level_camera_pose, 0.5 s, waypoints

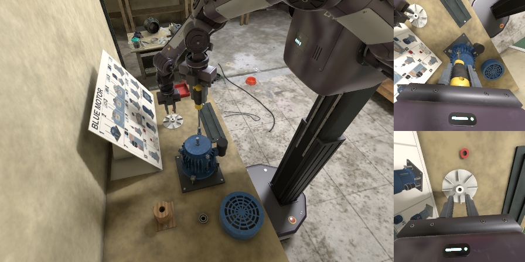R -158 737 794, 0 100 0, 97 0 23, 26. L -7 456 557, 1 100 -1, 86 -2 -51, 33. Base. Camera 821, -2 75 66, 100 3 0
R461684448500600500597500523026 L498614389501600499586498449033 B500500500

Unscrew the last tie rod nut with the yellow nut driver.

R460684449500600500597500523026 L499613388500600499485499401000 B500499500
